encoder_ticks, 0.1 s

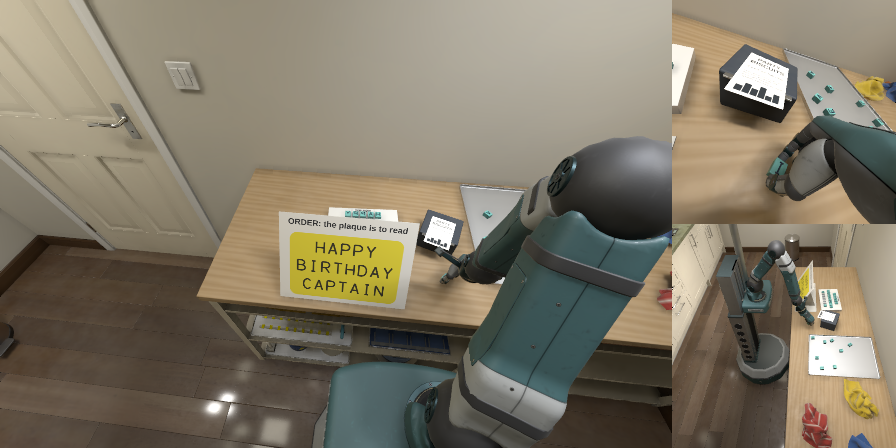R joints 19 26 139 -13 26, 446 -106 20, -1 28 -96, 75 -63 -19, 12, tips 15 28 124, 15 65 125, 6 44 74. Torso joints 620. Base. Camera 16 182 747, 63 7 -77, 12 -99 0
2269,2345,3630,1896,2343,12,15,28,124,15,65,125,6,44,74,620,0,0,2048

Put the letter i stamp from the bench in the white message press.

2268,2311,3633,1928,2343,0,15,38,121,16,56,123,6,44,71,620,0,0,2048
